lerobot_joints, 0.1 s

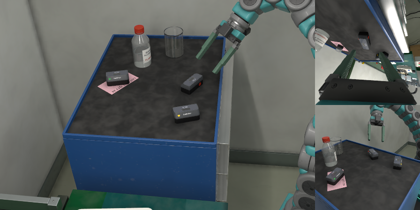R joints -2 0 18 11 2 37 -78, 463 -63 943, 36 58 -73, -92 34 -19, 73. Torso joints 196. Camera -107 965 1686, 48 -63 -61, -82 -56 -7
{"j1.pos": -2.5, "j2.pos": 0.2, "j3.pos": 17.6, "j4.pos": 11.5, "j5.pos": 2.3, "j6.pos": 36.9, "j7.pos": -77.9, "grip.pos": 91, "t1.pos": 196.2}

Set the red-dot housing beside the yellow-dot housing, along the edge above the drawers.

{"done": true}
